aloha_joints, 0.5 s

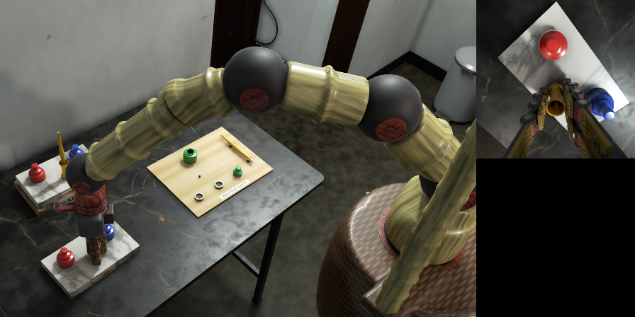R joints -47 51 22 65 1 41 167, 520 523 802, 0 1 -100, 86 -51 -1, 22. Torso joints 266. Base. Camera -181 818 1899, 49 -50 -71, -63 -77 11
[-0.814, 0.883, 0.390, 1.135, 0.012, 0.717, 2.915, 0.17, 0.266, 0.000, 0.000, 0.000]

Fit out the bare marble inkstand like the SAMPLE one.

[-0.813, 0.887, 0.387, 1.131, 0.007, 0.725, 2.919, 0.24, 0.266, 0.000, 0.000, 0.000]
